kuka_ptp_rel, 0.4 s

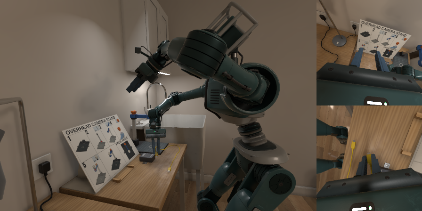R joints 76 31 -96 100 -93 60 -39, 422 -25 824, -5 36 -93, 96 26 5, 14. L joints 112 50 -82 123 -108 83 65, 484 153 1169, 74 -11 -67, -15 -99 0, 36. Torso joints 373. Base. Camera 297 817 1169, 12 -99 -11, -99 -12 -5

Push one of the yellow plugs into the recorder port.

R: PTP_REL {A1 7.91, A2 -5.34, A3 -8.37, A4 2.58, A5 -12.18, A6 8.36, A7 -6.74}
R: GRIP(0.0)
L: PTP_REL {A1 -0.08, A2 0.03, A3 -0.05, A4 0.06, A5 -0.10, A6 -0.06, A7 0.05}
